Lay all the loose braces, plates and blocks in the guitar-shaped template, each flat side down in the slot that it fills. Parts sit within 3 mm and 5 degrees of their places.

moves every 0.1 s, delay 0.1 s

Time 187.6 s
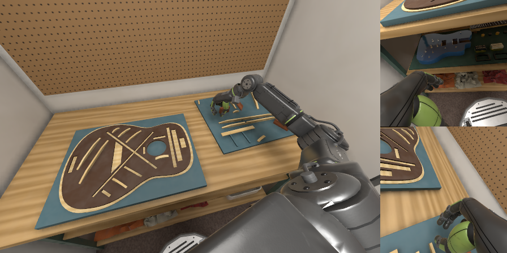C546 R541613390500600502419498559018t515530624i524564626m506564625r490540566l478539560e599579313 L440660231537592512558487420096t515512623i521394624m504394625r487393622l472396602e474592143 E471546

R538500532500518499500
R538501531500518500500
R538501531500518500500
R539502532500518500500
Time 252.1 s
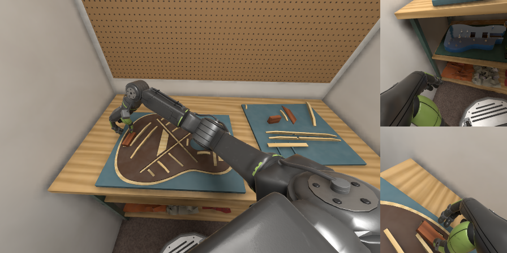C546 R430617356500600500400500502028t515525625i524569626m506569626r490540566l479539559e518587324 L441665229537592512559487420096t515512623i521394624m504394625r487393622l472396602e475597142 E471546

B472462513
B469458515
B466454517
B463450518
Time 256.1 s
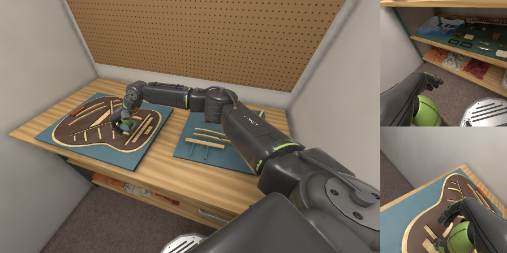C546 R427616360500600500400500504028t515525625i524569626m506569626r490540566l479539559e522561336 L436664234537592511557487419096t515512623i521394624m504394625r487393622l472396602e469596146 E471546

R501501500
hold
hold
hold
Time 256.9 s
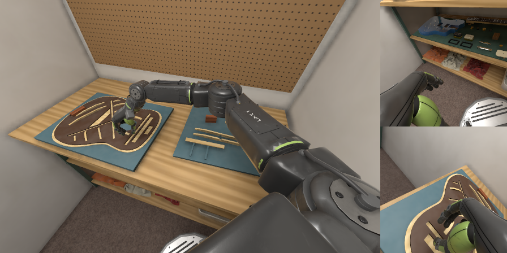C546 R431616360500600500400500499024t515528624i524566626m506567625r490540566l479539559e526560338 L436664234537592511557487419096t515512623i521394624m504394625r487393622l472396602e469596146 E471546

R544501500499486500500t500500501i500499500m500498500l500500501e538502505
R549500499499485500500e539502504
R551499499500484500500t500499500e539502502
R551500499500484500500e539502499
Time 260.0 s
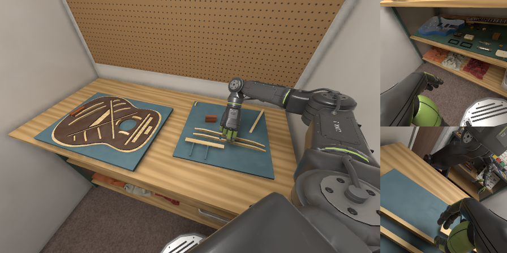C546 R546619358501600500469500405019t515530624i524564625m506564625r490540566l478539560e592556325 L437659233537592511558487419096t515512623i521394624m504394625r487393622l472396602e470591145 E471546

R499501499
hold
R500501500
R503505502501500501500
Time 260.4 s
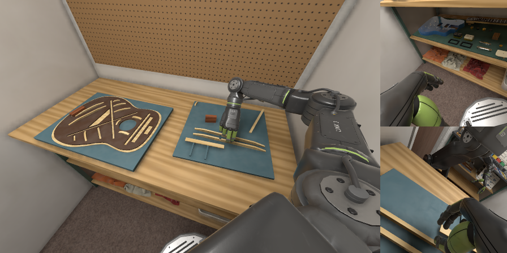C546 R546619358501600500469500405019t515530624i524564625m506564625r490540566l478539560e592556325 L437659233537592511558487419096t515512623i521394624m504394625r487393622l472396602e470591145 E471546

R505510503502501501500
R506513503502501501500
R504514503
R502515502
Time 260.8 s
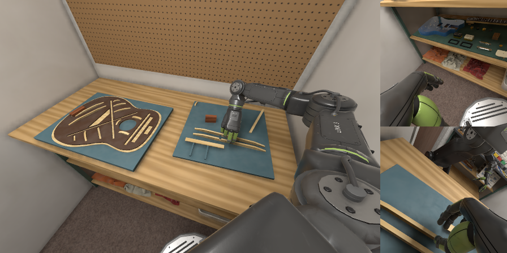C546 R548623359499600502469502405019t515530624i524564625m506564625r490540566l478539560e593557324 L437659233537592511558487419096t515512623i521394624m504394625r487393622l472396602e470591145 E471546

R500515501
R500512500
R500509500
R499505500
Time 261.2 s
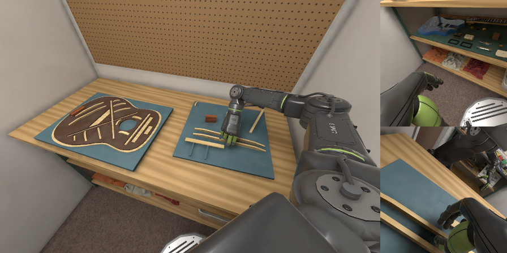C546 R549629359499600502469502405019t515530624i524564625m506564625r490540566l478539560e592560324 L437659233537592511558487419096t515512623i521394624m504394625r487393622l472396602e470591145 E471546

hold
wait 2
Rt500505500i500495500m500496500
hold
Ri500494500m500496500
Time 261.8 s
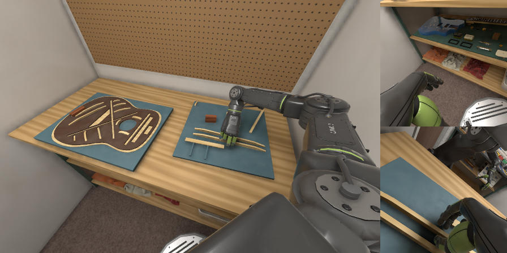C546 R549629359499600502469502405014t515532624i524562626m506562625r490540566l478539560e591560325 L437659233537592511558487419096t515512623i521394624m504394625r487393622l472396602e470591145 E471546

Rt500504500i500494500m500496500
Rt500504500i500494500m500496500
Rt500504500i500494500m500495500
Rt500499500i500499499m500495500
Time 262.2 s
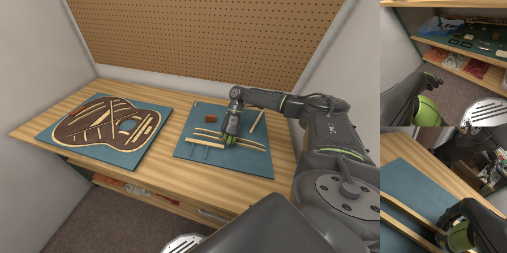C546 R549629359499600502469502405006t515536625i524556626m506557625r490540566l478539560e591560325 L437659233537592511558487419096t515512623i521394624m504394625r487393622l472396602e470591145 E471546

Rt500503499i499497499m501500500
Rt500508497i499495498m500499498r500500499l501500498
Rt501511497r500500497
R499498500m500497498l501500497
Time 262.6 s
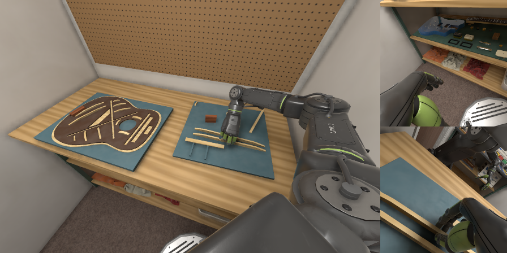C546 R549629360499600502469502405004t515536624i524555626m506556625r490540565l479539559e591560325 L437659233537592511558487419096t515512623i521394624m504394625r487393622l472396602e470591145 E471546

R499495499t501508498i499495498r500500497
R500489499r500500497l501500497
R500482500r500500497
R500476500
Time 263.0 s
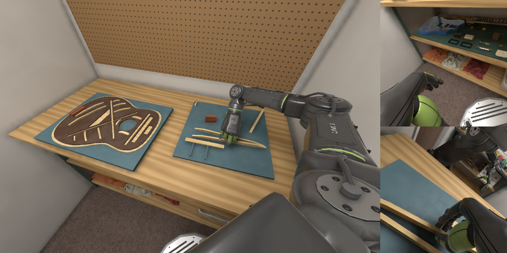C546 R549627359499600502469502405004t515536624i524554626m507556625r490540562l479539556e592559324 L437659233537592511558487419096t515512623i521394624m504394625r487393622l472396602e470591145 E471546

R500473499r500501498l500501498
R500473499
R500476499
R500482500t502508498r500501499l500501499
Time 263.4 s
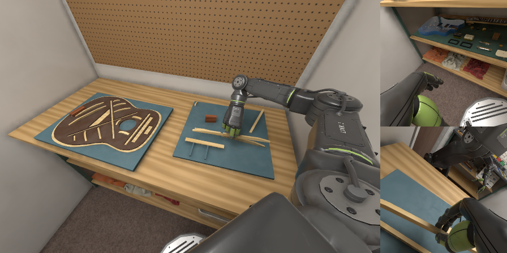C546 R549614359499600502469502405004t515536624i524554626m507556625r490541559l479540553e595555323 L437659233537592511558487419096t515512623i521394624m504394625r487393622l472396602e470591145 E471546

R499489500
R499494500500500500500
Rr500501499
hold
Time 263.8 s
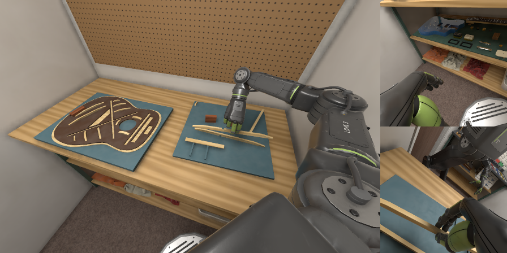C546 R549609359499600502469502405004t515536625i524554626m507556625r490541558l478541553e595554323 L437659233537592511558487419096t515512623i521394624m504394625r487393622l472396602e470591145 E471546

hold
B501501504
B504503514
B508507530
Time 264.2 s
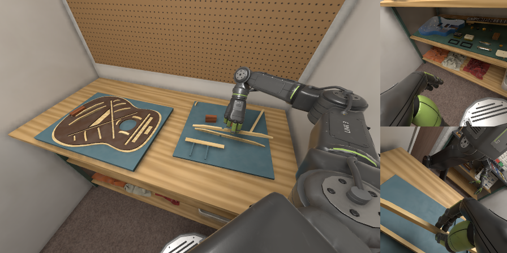C546 R549609359499600502469502405004t515536625i524554626m507556625r490542558l479541553e594554323 L437659232537592512558487420096t515512623i521394624m504394625r487393622l472396602e470591145 E471546

B512510545
R497501500 B515513556
B517515564
B518517569
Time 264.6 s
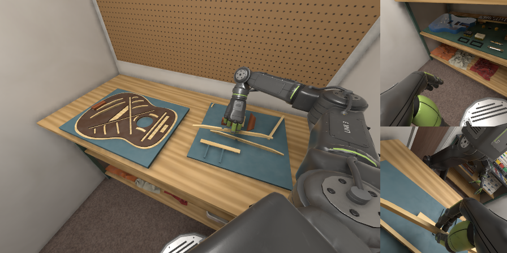C546 R540615363499600502474502404004t515536625i524554626m507556625r490542558l479541553e584560332 L435664230536592513562487423096t515512623i521394624m504394625r487393622l472396602e474597145 E471546

B518517570
B517516567
Rt503509498 B515513560
B512511549
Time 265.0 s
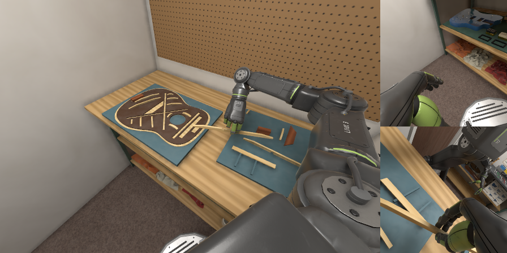C546 R544617360499600502471502404004t515536625i524554626m507556625r490542558l479541553e591562325 L435667231537592512560487421096t515512623i521394624m504394625r487393622l472396602e471599144 E471546

B509508535
B505505520
hold
hold
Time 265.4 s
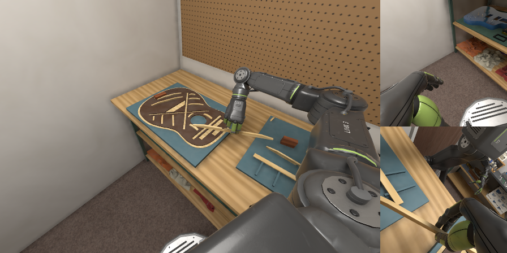C546 R545618357499600502470502405004t516537625i525555626m507556625r490542558l479541553e591563321 L435667229537592512559487420096t515512623i521394624m504394625r487393622l472396602e469600141 E471546

hold
hold
hold
hold
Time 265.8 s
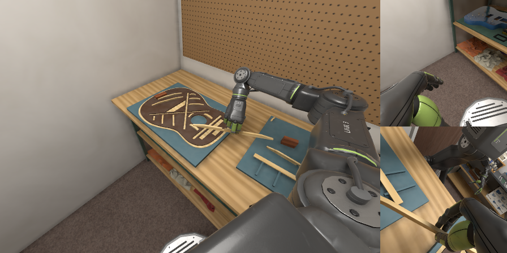C546 R545618356499600502469502405004t516537625i525555626m507556625r490542558l479541553e591563321 L435667229537592512559487420096t515512623i521394624m504394625r487393622l472396602e468600142 E471546

hold
R497501502500503500500
R494501504500507500500
R490500507500511500500
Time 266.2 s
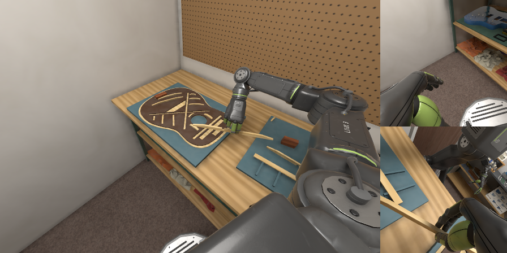C546 R545618357499600502468502405004t516537625i525555626m507556625r490542558l479541553e591563321 L435667229537592512559487420096t515512623i521394624m504394625r487393622l472396602e469600142 E471546

R488500509500514500500
R486501511500516500500
R485501512500517500500
R484500512500518500500
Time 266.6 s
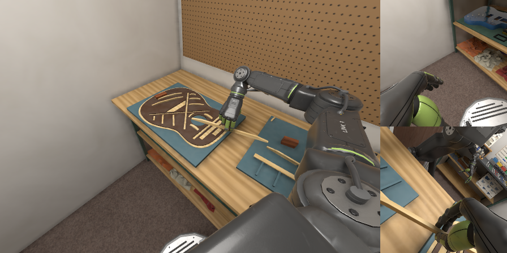C546 R540618361499600502450501414004t516537625i525555626m507556625r490542558l479541553e590564322 L435667229537592512559487420096t515512623i521394624m504394625r487393622l472396602e469600142 E471546

R484500512500519500500
R484501512500519500500
R484501512500519500500
R484501512500519500500
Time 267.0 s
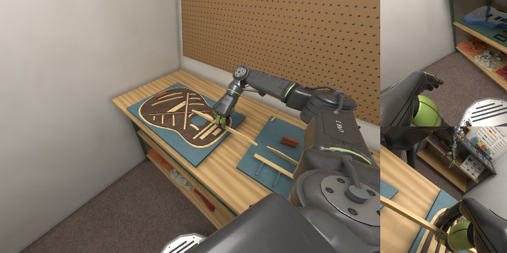C546 R533618367500600501425501434004t516537625i525555626m507556625r490542558l479541553e588565323 L435667229537592512559487420096t515512623i521394624m504394625r487393622l472396602e469600142 E471546

R484501512500518500500
R485501512501518500500
R485500512501519500500e500496501
R485500512500519500500
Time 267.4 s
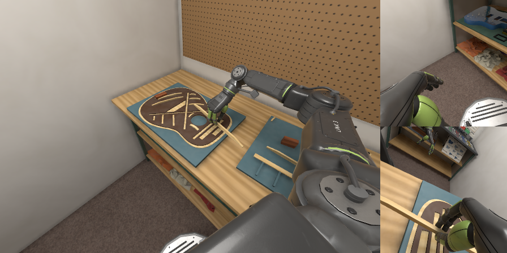C546 R527618371500600501411501454004t516537625i525555626m507556625r490542558l479541553e587565324 L435667229537592512559487420096t515512623i521394624m504394625r487393622l472396602e469600142 E471546

R484500512500519500500
R484501511500518500500
R484501512501518500500
R484501512501519500500
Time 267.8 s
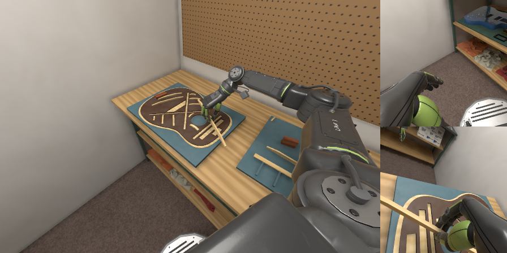C546 R520618377500600500402500481004t516537625i525555626m507556625r490542558l479541553e586564324 L435667229537592512559487420096t515512623i521394624m504394625r487393622l472396602e469600142 E471546

R484501512501519500500
R484501512500518500500
R484501512500518500500
R485501512501519500500t502509497i499496499m499496499
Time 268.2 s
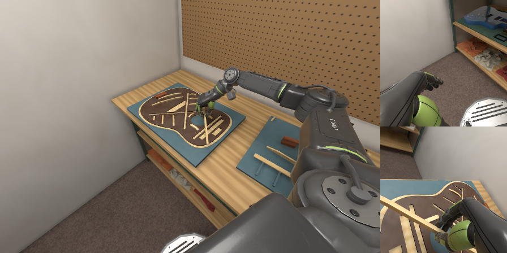C546 R512618383500600500401500512004t516537625i525555626m507556625r490542558l479541553e584564326 L435667229537592512559487420096t515512623i521394624m504394625r487393622l472396602e469600142 E471546

R485500512501519500500
R484500512500519500500e493495504
R484501512500519500500e492493505
R485501512501518500500
